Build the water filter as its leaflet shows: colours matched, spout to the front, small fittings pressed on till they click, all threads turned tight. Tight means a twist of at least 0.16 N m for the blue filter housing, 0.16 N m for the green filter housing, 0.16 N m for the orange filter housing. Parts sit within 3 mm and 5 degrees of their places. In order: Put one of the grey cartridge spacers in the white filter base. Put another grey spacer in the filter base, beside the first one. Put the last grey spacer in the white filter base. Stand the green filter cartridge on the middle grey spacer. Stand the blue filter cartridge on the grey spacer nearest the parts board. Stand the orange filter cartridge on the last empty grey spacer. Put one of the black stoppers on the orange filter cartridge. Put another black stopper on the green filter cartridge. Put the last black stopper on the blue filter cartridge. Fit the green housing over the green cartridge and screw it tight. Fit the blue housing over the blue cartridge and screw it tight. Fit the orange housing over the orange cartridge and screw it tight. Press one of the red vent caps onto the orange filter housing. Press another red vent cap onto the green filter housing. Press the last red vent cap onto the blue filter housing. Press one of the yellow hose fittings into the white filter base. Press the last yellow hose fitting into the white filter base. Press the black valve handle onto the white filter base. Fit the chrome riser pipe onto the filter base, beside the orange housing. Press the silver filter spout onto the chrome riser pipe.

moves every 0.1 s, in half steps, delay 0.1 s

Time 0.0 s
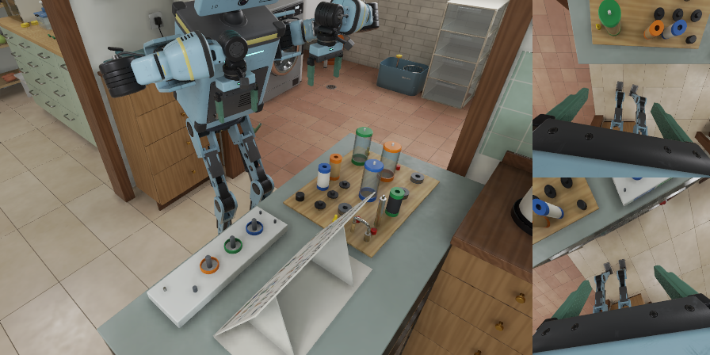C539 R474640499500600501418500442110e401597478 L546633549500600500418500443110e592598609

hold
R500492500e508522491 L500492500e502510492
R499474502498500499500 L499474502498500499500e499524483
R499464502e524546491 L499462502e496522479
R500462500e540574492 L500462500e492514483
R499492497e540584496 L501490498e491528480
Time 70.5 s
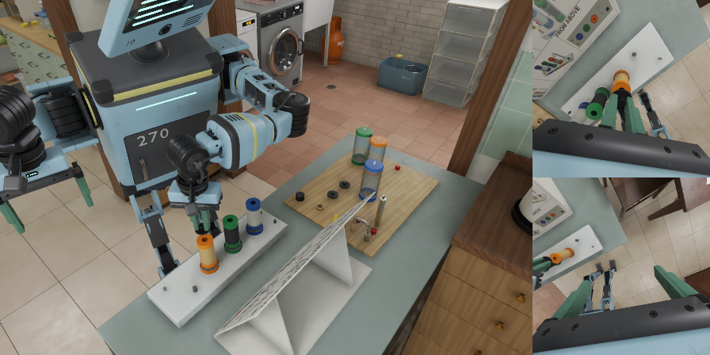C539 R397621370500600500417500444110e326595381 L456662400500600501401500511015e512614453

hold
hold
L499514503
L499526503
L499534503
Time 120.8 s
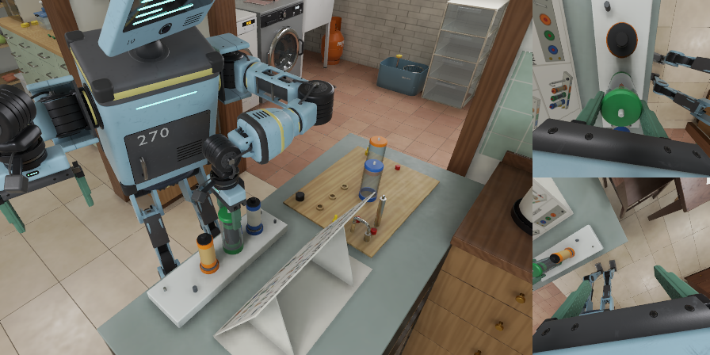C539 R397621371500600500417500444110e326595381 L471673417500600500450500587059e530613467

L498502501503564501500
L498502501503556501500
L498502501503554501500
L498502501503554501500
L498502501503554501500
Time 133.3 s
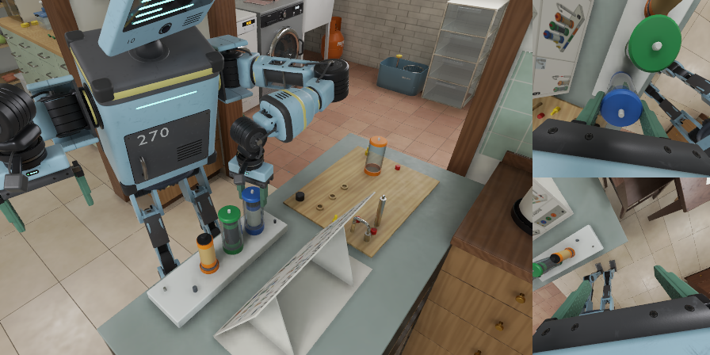C539 R397621371500600500417500444110e326595381 L486671434500600500418500558059e542606485

L497502499501610502500e499502498
L497502499501610502500
L497502499501610502500
L497500499501608502500e499500498
L497500499501610502500
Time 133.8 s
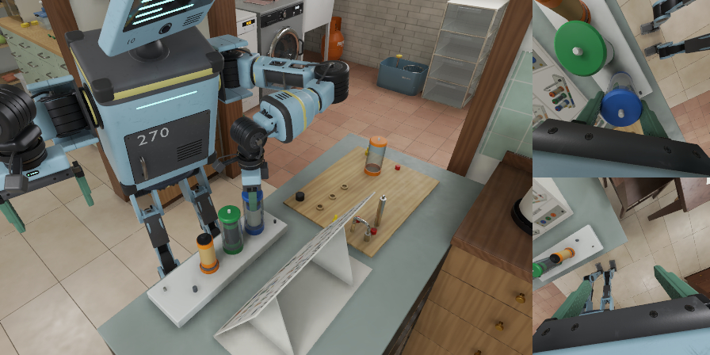C539 R397621371500600500417500444110e326595381 L486671434500600500504500600059e542607486

L497500499501610502500
L497500499501610502500e499500498
L497500499501610502500
L497500499501610502500
L497500499501608502500
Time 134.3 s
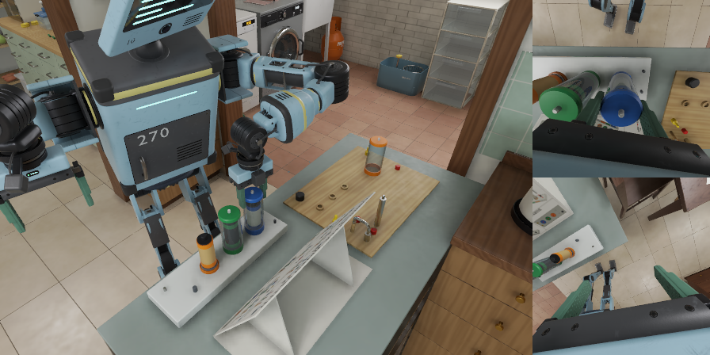C539 R397621371500600500417500444110e326595381 L486671433500600500587500550059e543607486

L497500499501608502500e499498498
L497500499501610502500
L497500499501610502500
L497500499500602500510
L497500499500564500509e499496498
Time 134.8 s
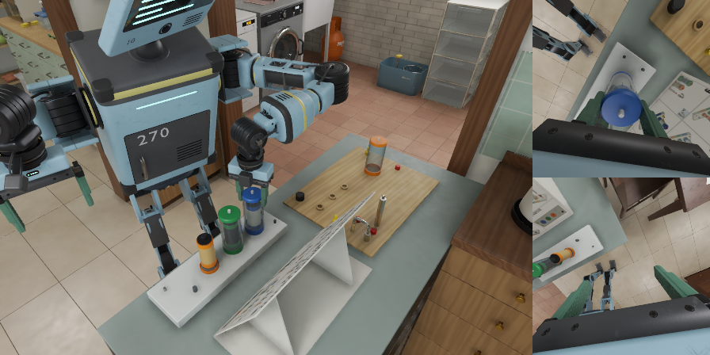C539 R397621371500600500417500444110e326595381 L485671433500600500589500454061e543608486

hold
hold
L501500502501500502500
hold
hold
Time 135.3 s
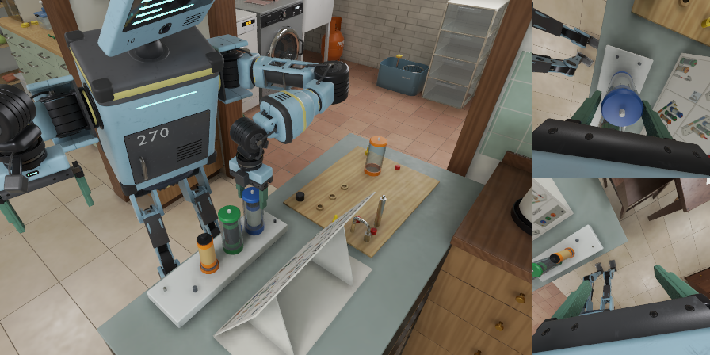C539 R397621371500600500417500444110e326595381 L485671434499600500579501438068e542607485

hold
L500500500500456500500
L500500500502412499500
L500500500502396499500e498496497
L500500500500394500500
L500498500500394500500
